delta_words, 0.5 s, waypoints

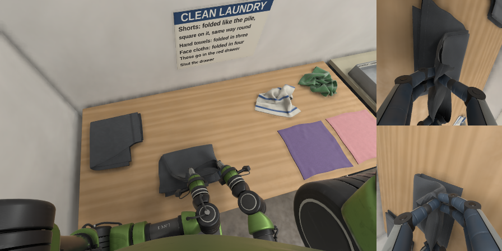R 145 791 228, -12 87 47, 47 47 -75, 0, tips 0 -8 143, 12 6 144, -12 7 144. L 17 792 194, -13 87 48, -25 -49 83, 0, tips 0 7 140, 12 -10 145, -12 -11 145. Base. Head -5 60. Camera 1705, 0 87 50, 100 0 0

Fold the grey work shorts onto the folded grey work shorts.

R right 8 down 72 near 28 tipnear 1 ccw 1 tipright 1t500519490i500488495m500487494 L right 8 down 70 near 28 tipnear 1 close 1t500487494i500514493m500515493 B500500500 E501500
